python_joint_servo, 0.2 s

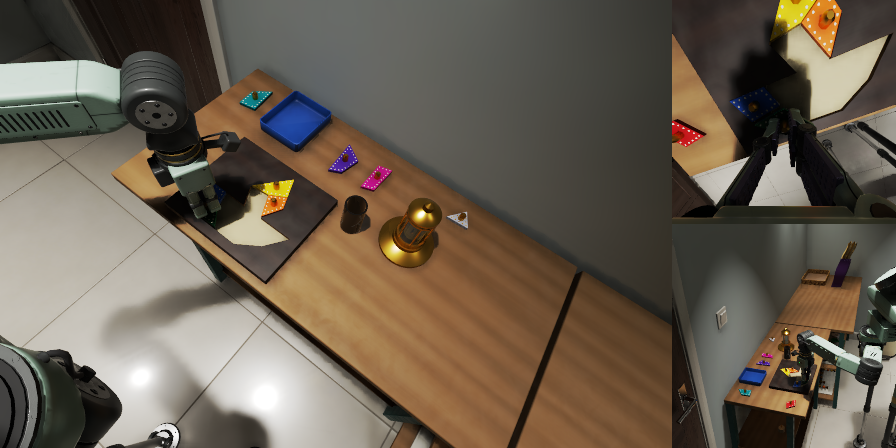R joints -71 106 79 130 71 88 -16, 577 16 53, 0 0 -100, -71 -71 0, 10. Torso joints 558. Base. Camera 304 -237 603, 48 2 -88, 23 -97 10
arm.servo_j([-1.237, 1.848, 1.381, 2.277, 1.240, 1.532, -0.277])
arm.gripper.move(0.010)
torso.move(0.558)
base.move(0.000, 0.000, 0.000)

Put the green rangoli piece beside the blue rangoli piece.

arm.servo_j([-1.234, 1.846, 1.390, 2.275, 1.247, 1.528, -0.285])
arm.gripper.move(0.007)
